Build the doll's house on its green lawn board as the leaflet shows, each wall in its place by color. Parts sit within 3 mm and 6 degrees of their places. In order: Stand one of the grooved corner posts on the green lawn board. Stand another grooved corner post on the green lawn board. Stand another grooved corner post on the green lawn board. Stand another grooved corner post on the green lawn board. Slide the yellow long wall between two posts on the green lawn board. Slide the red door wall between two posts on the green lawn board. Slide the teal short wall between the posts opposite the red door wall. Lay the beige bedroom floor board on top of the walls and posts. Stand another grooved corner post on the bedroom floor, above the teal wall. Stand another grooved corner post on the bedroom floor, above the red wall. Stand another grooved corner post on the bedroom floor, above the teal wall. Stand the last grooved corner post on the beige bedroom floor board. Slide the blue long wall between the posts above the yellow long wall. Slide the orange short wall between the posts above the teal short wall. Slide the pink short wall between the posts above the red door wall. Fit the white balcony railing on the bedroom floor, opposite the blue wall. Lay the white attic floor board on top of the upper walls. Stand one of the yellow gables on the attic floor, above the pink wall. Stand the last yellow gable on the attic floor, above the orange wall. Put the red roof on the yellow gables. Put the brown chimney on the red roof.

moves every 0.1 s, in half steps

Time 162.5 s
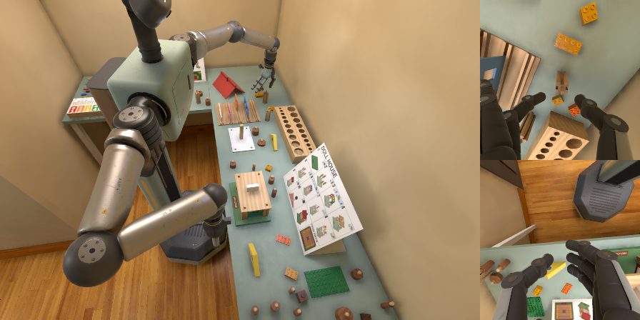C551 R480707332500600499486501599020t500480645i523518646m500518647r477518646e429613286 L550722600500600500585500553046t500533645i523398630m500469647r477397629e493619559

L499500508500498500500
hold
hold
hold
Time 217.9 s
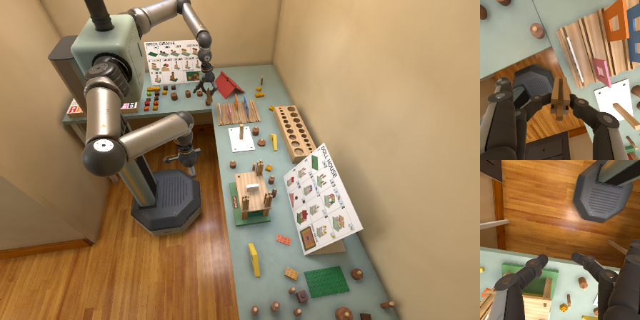C551 R448707406500600500460500592037t500471645i523602629m500526647r477601631e412612348 L457705555500600500594500465018t500519644i523416643m500484646r477410640e422605615

L515464421500548500500e559466441
L506464422500548500500e556450433
L500464421500546500500e550456433
L494464421499546502500
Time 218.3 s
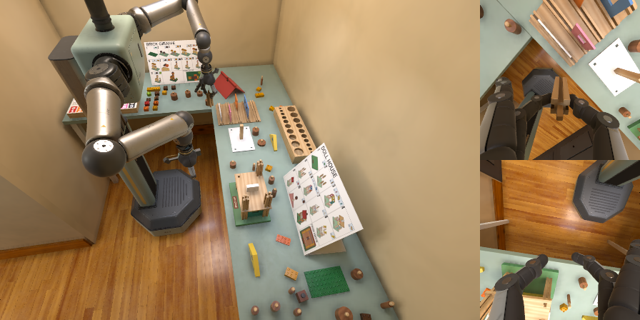C551 R448707406500600500460500592037t500471645i523602629m500526647r477601631e411613348 L459698537500600500576500435018t500519644i523416643m500484646r477410640e434597601

L488464418499548502500e542462427
L485464416500548500500e538450420
L479464414500546500500e532452418
L475466414500544500500e528468423
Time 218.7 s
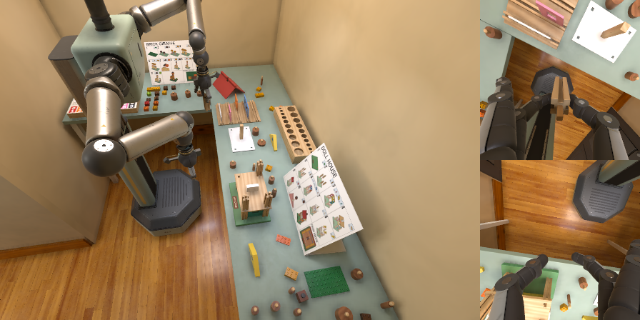C551 R448708406500600500460500592037t500471645i523602629m500526647r477601631e412612348 L456690518500600501548501412018t500519644i523416643m500484646r477410640e442587585

L475464414500542500500
L476468426500536500500
L480472436499530502500
L483480449499522502500
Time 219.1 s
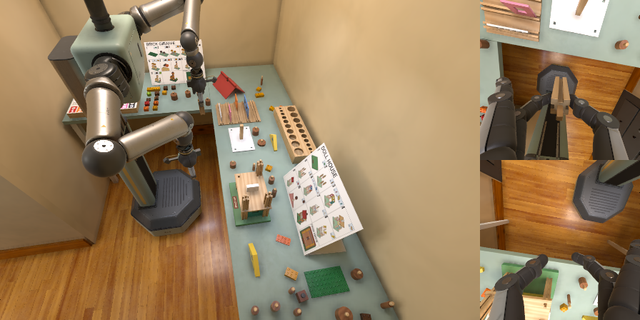C551 R448707406500600500460500592037t500471645i523603629m500526647r477601631e412612348 L451684502499600501524501403018t500519644i523416643m500484646r477410640e447582570

L487484461500516500500
L490486474498510499500
L493490482498506499500
L495494491
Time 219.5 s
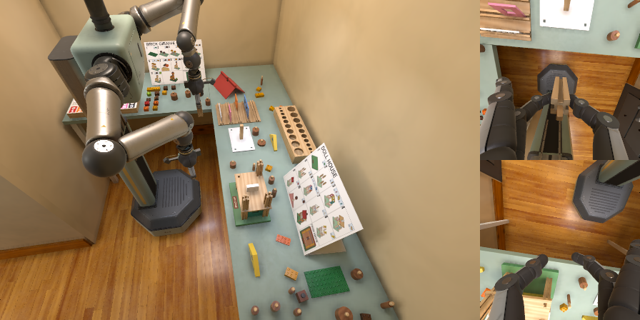C551 R448707406500600500460500592037t500471645i523602629m500526647r477601631e412612348 L450681496500600500517500401018t500519644i523416643m500484646r477410640e448581564

hold
L497498503500500500500
L497500503
hold
hold
L497498503
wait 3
